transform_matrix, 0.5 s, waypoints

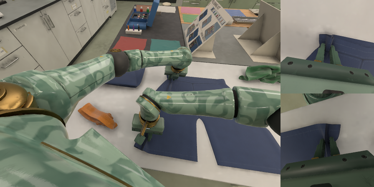R 277 108 836, -19 -8 -98, -44 90 1, 16. L 665 173 837, 31 16 -94, 43 -90 -1, 16. Base. Head 35 52. Camera 142 43 1327, 50 35 -79, 57 -82 0
right matrix: -0.876 -0.443 -0.190 0.277 -0.435 0.897 -0.084 0.108 0.207 0.009 -0.978 0.836; gripper: 0.016
left matrix: 0.846 0.433 0.312 0.665 0.401 -0.901 0.163 0.173 0.352 -0.012 -0.936 0.837; gripper: 0.016
base: 0.000 0.000 0.000
head: 0.611 0.909

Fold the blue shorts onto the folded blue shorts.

right matrix: -0.876 -0.443 -0.190 0.281 -0.435 0.897 -0.084 0.099 0.208 0.009 -0.978 0.834; gripper: 0.008
left matrix: 0.850 0.428 0.308 0.670 0.398 -0.903 0.160 0.166 0.346 -0.013 -0.938 0.834; gripper: 0.005
